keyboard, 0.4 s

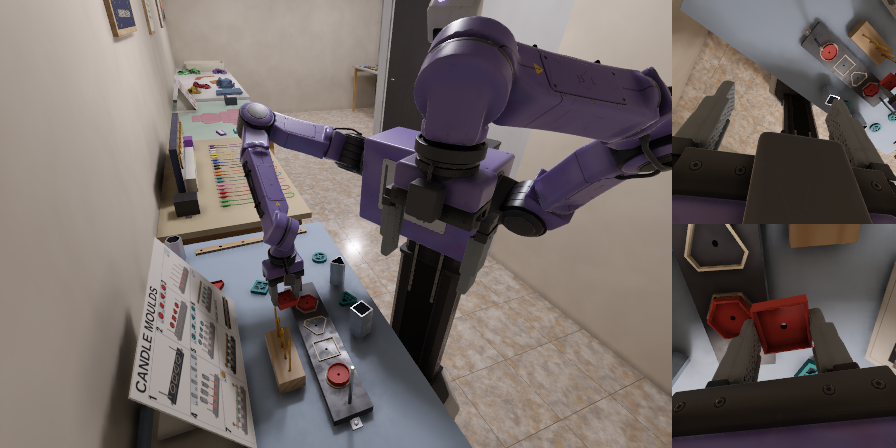R -119 634 657, -1 100 1, -88 0 -48, 49. L 118 248 325, 0 100 0, -75 0 66, 94. Base. Camera 718, 1 52 85, 100 -3 0

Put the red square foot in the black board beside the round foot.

R> d65 f5 s67 e4 x6
